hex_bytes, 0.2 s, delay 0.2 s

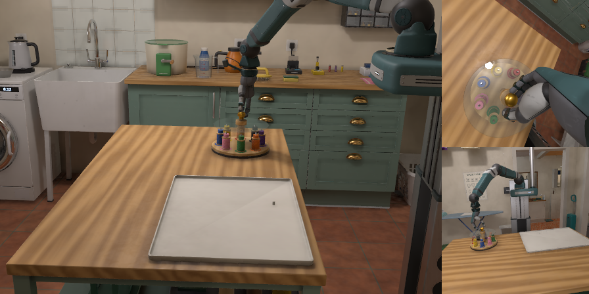R 88 457 1867, -17 80 -58, 23 60 76, 36, tips 16 22 124, 24 72 126, 6 72 125. Base. Camera 1469, 1 31 95, 100 -2 0

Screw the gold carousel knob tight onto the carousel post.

8058027FE7FF4F33CFA1E800800800800800800800800800800800800
